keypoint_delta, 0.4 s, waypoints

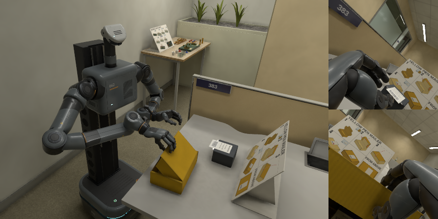R 54 717 894, 48 85 -20, 78 -52 -35, 35, tips 17 23 123, 26 73 125, 6 75 124, -15 72 121. L 109 721 1141, 66 14 -74, -75 20 -63, 24, tips 17 -27 124, 25 -67 125, 6 -67 125, -14 -67 121. Base. Camera 875, 2 49 87, 100 -5 0

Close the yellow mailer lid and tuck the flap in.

R498505500498502501504496498t500500500i500500500m500501500r501498500 L502499508506499504498502499t500500500i500499500m500500500r500500500 B500500500
